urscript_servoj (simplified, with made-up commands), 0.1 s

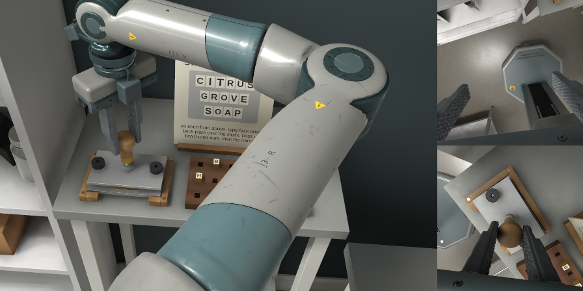R joints 95 28 -89 109 -85 91 -155, 551 -87 1012, 0 0 -100, 82 -57 0, 36. L joints -31 140 75 132 139 -81 82, 331 161 1233, 0 0 -100, 0 -100 0, 128. Torso joints 710. Camera 6 -332 1611, 69 9 -72, 19 -98 6
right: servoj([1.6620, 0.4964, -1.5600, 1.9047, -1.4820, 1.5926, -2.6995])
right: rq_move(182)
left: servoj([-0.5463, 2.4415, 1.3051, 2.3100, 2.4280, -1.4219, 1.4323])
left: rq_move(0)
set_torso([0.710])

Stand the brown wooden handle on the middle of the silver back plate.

right: servoj([1.6582, 0.4949, -1.5618, 1.9042, -1.4862, 1.5902, -2.6989])
right: rq_move(202)
